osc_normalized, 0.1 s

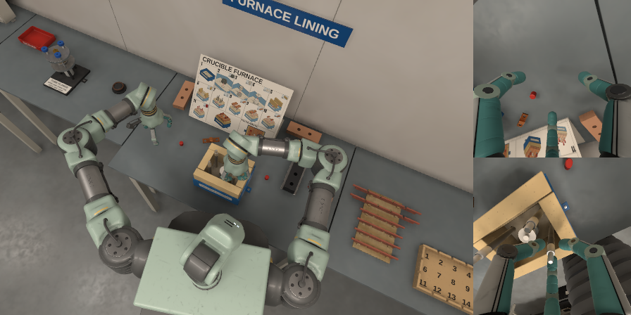R 412 -5 933, 0 0 -100, -96 -26 0, 26, tips 0 -21 146, 18 11 146, -18 11 147. L 564 357 880, 1 0 -100, 25 97 0, 94, tips 0 55 147, 48 -28 147, -48 -27 147. Base. Camera -28 -37 1953, 45 3 -89, 19 -98 6

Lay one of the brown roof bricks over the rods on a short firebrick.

[-0.002, -0.002, 0.101, 0.000, 0.000, 0.000, 0.62, 0.000, 0.000, 0.000, 0.000, 0.000, 0.000, 0.000, 0.000, 0.000, 0.000, 0.000, 0.000, 0.000, 0.000, 0.000, -0.33, 0.000, 0.000, 0.000, 0.000, 0.000, 0.000, 0.000, 0.000, 0.000, 0.000, 0.000, 0.000]
